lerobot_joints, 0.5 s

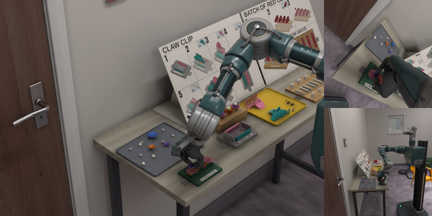R joints 100 2 -114 99 75 -87 107, 461 81 43, -22 -22 -95, 95 -25 -17, 4, tips 18 32 107, 18 60 108, 7 43 69, -10 41 61, -22 40 55. Torso joints 630. Camera -207 1178 1056, 49 -69 -53, -82 -57 -2
{"j1.pos": 100.3, "j2.pos": 1.5, "j3.pos": -114.2, "j4.pos": 98.8, "j5.pos": 75.1, "j6.pos": -87.3, "j7.pos": 107.1, "grip.pos": 4, "thumb_x.pos": 17.9, "thumb_y.pos": 32.2, "thumb_z.pos": 106.5, "index_x.pos": 18.4, "index_y.pos": 59.5, "index_z.pos": 108.3, "middle_x.pos": 6.7, "middle_y.pos": 43.3, "middle_z.pos": 68.5, "ring_x.pos": -10.0, "ring_y.pos": 41.0, "ring_z.pos": 61.0, "little_x.pos": -21.5, "little_y.pos": 39.8, "little_z.pos": 55.0, "t1.pos": 629.9}

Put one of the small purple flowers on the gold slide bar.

{"j1.pos": 99.7, "j2.pos": 1.3, "j3.pos": -114.6, "j4.pos": 98.7, "j5.pos": 74.6, "j6.pos": -87.1, "j7.pos": 107.5, "grip.pos": 2, "thumb_x.pos": 17.8, "thumb_y.pos": 33.6, "thumb_z.pos": 105.2, "index_x.pos": 18.8, "index_y.pos": 57.3, "index_z.pos": 107.6, "middle_x.pos": 6.7, "middle_y.pos": 43.3, "middle_z.pos": 68.9, "ring_x.pos": -10.1, "ring_y.pos": 41.2, "ring_z.pos": 61.1, "little_x.pos": -21.2, "little_y.pos": 39.5, "little_z.pos": 55.5, "t1.pos": 629.9}
